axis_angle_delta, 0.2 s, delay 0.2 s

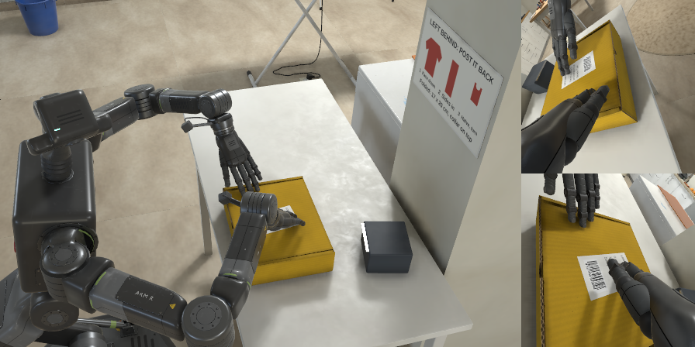R 529 -105 74, -7 -8 -99, 68 72 -11, 30, tips 56 104 74, 27 143 96, -2 153 102, -17 143 101, -40 122 85. L 482 173 73, -3 11 -99, -33 94 11, 30, tips 56 -104 75, 27 -144 97, 5 -153 102, -18 -145 98, -40 -123 86. Base. Camera 256 -1066 1187, 19 73 -66, 97 -25 0

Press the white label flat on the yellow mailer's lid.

right position: -2.9 -0.2 -0.5; rotation: -0.56 0.77 0.30 2.0; gripper: 2.7; thumb: 0.0 0.0 0.0; index: 0.0 0.0 0.1; middle: 0.8 -0.5 0.6; ring: -0.1 0.2 -0.3; little: 0.0 0.0 0.0
left position: -0.1 0.2 -0.4; rotation: 0.86 0.49 0.11 1.7; gripper: 1.5; thumb: 0.0 0.0 0.0; index: 0.0 0.1 0.0; middle: -0.1 0.8 0.9; ring: 0.0 0.0 0.0; little: 0.0 0.1 0.0
base: 0.0 0.0 0.0
